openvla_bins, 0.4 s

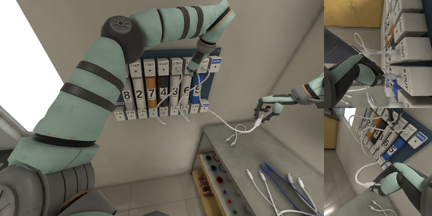R 378 38 419, -12 86 50, -54 -48 69, 4, tips 14 25 105, 14 46 105, 6 38 52. L 147 -173 502, 27 10 96, 57 -82 -8, 1, tips 12 -30 104, 18 -46 106, 3 -43 105. Base. Head 32 34. Camera 1511, -2 -81 -58

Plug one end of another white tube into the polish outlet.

128 128 128 128 128 128 0 128 128 128 128 128 128 128 128 128 129 127 129 128 126 125 0 128 128 128 128 128 128 128 128 128 128 128 128 128 128
